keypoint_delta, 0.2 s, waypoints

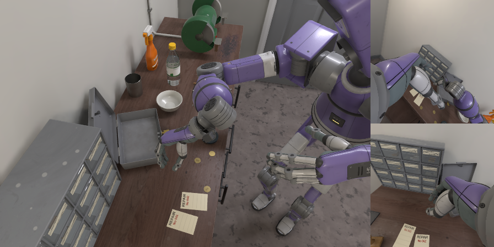R -49 666 396, -18 89 -42, -94 -3 34, 21, tips 15 29 124, 21 65 126, 4 64 125, -12 65 122. L 217 429 304, -53 44 72, 80 -2 60, 96, tips 15 12 123, 21 -106 124, 4 -106 125, -13 -107 122. Camera 858, 0 77 64, 100 0 0

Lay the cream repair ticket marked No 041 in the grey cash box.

R507540450468514542476500532t500500500i500499499r500500500 L500500500501499501501499501
